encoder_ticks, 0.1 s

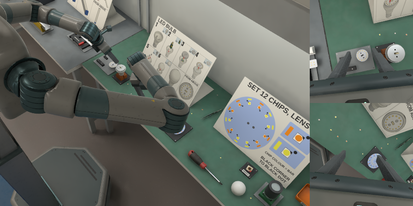R joints 71 46 -93 120 -125 89 41, 542 -251 132, 21 -16 -96, 56 -79 26, 100. L joints 50 37 -76 113 -144 82 67, 593 154 74, 40 -4 -92, -10 -100 0, 68. Torso joints 791. Base. Camera -62 -924 1277, 41 45 -79, 74 -67 0
2850,2570,992,3418,627,3061,2517,100,2620,2471,1186,3333,404,2983,2809,68,791,0,0,2048

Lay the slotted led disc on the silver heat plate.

2872,2669,964,3411,658,3021,2312,100,2619,2472,1186,3332,403,2980,2808,68,792,0,0,2048
